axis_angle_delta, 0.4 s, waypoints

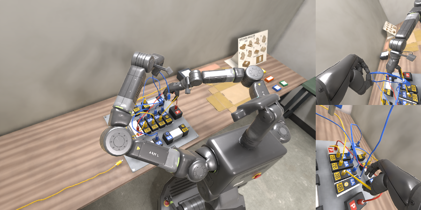R 503 90 998, -5 8 -100, 64 77 3, 26, tips 15 26 125, 24 67 126, 6 67 125, -10 41 66, -21 39 60. L 473 211 1268, 21 -21 -96, -68 67 -29, 0, tips 17 -38 107, 19 -52 108, 7 -45 63, -10 -43 56, -22 -42 51. Base. Camera -169 534 1863, 57 -31 -76, -37 -92 10

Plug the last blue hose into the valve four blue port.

right position: 0.3 -0.5 1.1; rotation: 0.98 0.12 -0.17 1.2; gripper: 3.4; thumb: 0.0 -0.7 0.0; index: 0.0 0.0 -0.1; middle: 0.0 0.0 0.0; ring: 0.0 0.0 0.0; little: 0.0 0.0 0.0
left position: -0.1 -0.1 0.1; rotation: 0.94 -0.35 0.02 0.1; gripper: 0.0; thumb: 0.1 -0.9 -0.5; index: 0.1 0.8 -0.5; middle: 0.0 0.1 0.1; ring: 0.0 0.0 0.0; little: 0.1 0.1 0.1
base: 0.0 0.0 0.0
